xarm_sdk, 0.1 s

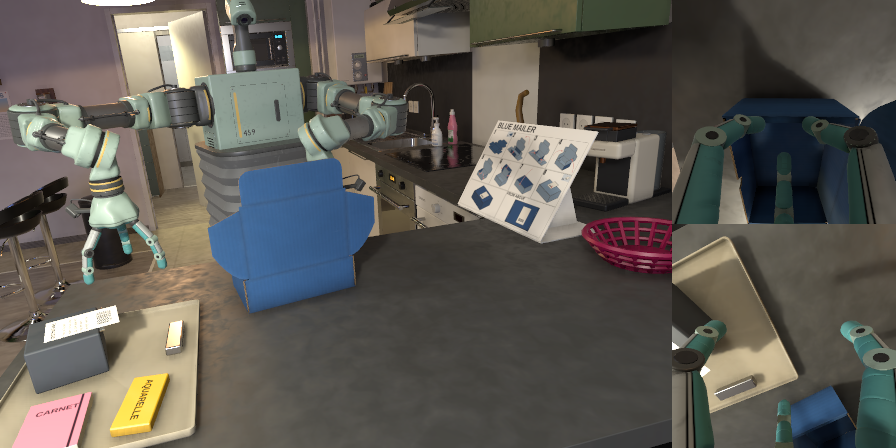R 426 -448 121, -7 2 -100, -38 92 5, 139, tips 0 -78 147, 67 39 147, -66 39 147. L 511 -23 91, 0 0 -100, 91 41 0, 49, tips 0 32 146, 28 -16 146, -28 -16 146. Base. Camera 1443 -477 451, -85 43 -30, 48 87 -9
right.set_servo_cartesian([426.0, -448.0, 121.4, 177.3, -3.3, -157.5])
right.set_gripper_position(830)
right.move_thumb(0.0, -77.9, 146.6)
right.move_index(66.8, 38.6, 146.6)
right.move_middle(-66.4, 38.9, 146.9)
left.set_servo_cartesian([511.5, -23.1, 91.2, -179.8, -0.1, 114.3])
left.set_gripper_position(293)
left.move_thumb(0.0, 32.2, 146.3)
left.move_index(28.3, -16.5, 146.3)
left.move_middle(-28.3, -16.1, 146.2)
base.move(0.0, 0.0, 0.0)

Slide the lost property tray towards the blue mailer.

right.set_servo_cartesian([412.9, -493.5, 97.1, 177.4, -4.3, -163.5])
right.set_gripper_position(831)
right.move_thumb(0.0, -77.5, 145.8)
right.move_index(66.4, 38.6, 146.8)
right.move_middle(-66.2, 39.0, 147.1)
left.set_servo_cartesian([511.5, -22.2, 81.3, -179.9, 0.0, 114.3])
left.set_gripper_position(292)
left.move_thumb(0.0, 31.8, 146.7)
left.move_index(27.7, -16.2, 146.1)
left.move_middle(-28.3, -16.4, 146.4)
base.move(-0.1, 0.0, 0.0)
